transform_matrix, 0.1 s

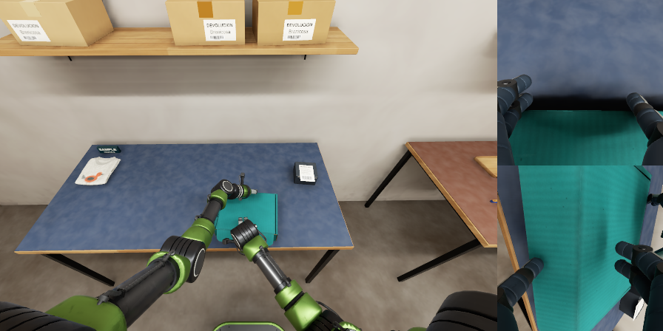R 505 22 82, 69 6 -72, 72 5 69, 82, tips 0 -52 145, 12 48 147, -12 48 147. L 737 26 75, 64 -6 -76, -15 -99 -5, 109, tips 0 64 146, 12 -63 146, -12 -63 147. Base. Head 0 48. Camera 112 0 953, 67 0 -74, 0 -100 0
right matrix: -0.079 0.717 0.692 0.505 0.997 0.055 0.057 0.022 0.003 0.695 -0.719 0.082; gripper: 0.082; thumb: 0.000 -0.052 0.145; index: 0.012 0.048 0.147; middle: -0.012 0.048 0.147
left matrix: 0.751 -0.152 0.643 0.737 -0.151 -0.987 -0.058 0.026 0.643 -0.053 -0.764 0.075; gripper: 0.109; thumb: 0.000 0.064 0.146; index: 0.012 -0.063 0.146; middle: -0.012 -0.063 0.147
base: 0.000 0.000 0.000
head: 0.001 0.837

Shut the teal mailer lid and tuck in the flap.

right matrix: -0.080 0.704 0.706 0.512 0.997 0.055 0.058 0.022 0.002 0.708 -0.706 0.084; gripper: 0.067; thumb: 0.000 -0.043 0.146; middle: -0.012 0.048 0.146
left matrix: 0.753 -0.157 0.639 0.735 -0.155 -0.986 -0.060 0.026 0.640 -0.054 -0.767 0.073; gripper: 0.111; thumb: 0.000 0.065 0.145; index: 0.012 -0.063 0.147
